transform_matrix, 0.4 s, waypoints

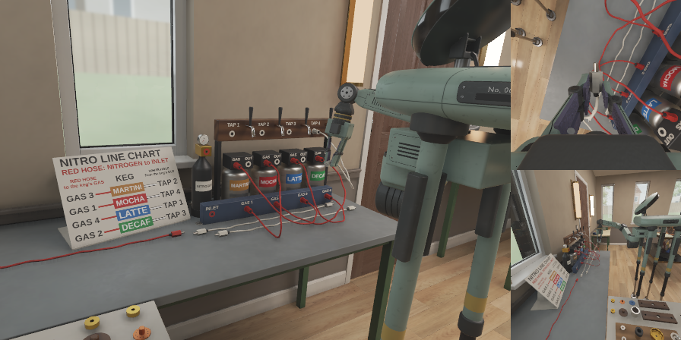R 639 -134 1009, 4 17 -98, 92 37 10, 19. Base. Camera -248 710 1271, 83 -49 -25, -50 -87 5
matrix: -0.382 0.923 0.039 0.639 0.913 0.371 0.170 -0.134 0.142 0.100 -0.985 1.009; gripper: 0.019
base: 0.000 0.000 0.000

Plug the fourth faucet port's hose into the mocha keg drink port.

matrix: -0.384 0.922 0.045 0.639 0.913 0.372 0.164 -0.134 0.135 0.104 -0.985 1.009; gripper: 0.000
base: 0.065 0.006 0.000
